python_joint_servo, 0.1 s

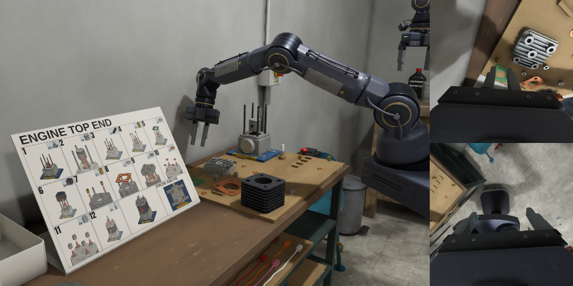R joints -14 5 20 100 -18 88 36, 341 -124 1210, 0 0 -100, 0 -100 0, 110. L joints 49 50 21 49 -52 78 -54, 437 665 963, -23 24 -94, -49 -87 -11, 24. Torso joints 577. Base. Camera -724 959 1298, 92 -28 -27, -29 -96 0
right.servo_j([-0.244, 0.085, 0.344, 1.737, -0.318, 1.528, 0.636])
right.gripper.move(0.110)
left.servo_j([0.860, 0.867, 0.358, 0.855, -0.915, 1.360, -0.934])
left.gripper.move(0.024)
torso.move(0.577)
base.move(0.000, 0.000, 0.000)

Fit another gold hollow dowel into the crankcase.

right.servo_j([-0.243, 0.085, 0.343, 1.739, -0.318, 1.527, 0.635])
left.servo_j([0.879, 0.910, 0.323, 0.877, -1.031, 1.279, -1.200])
left.gripper.move(0.025)
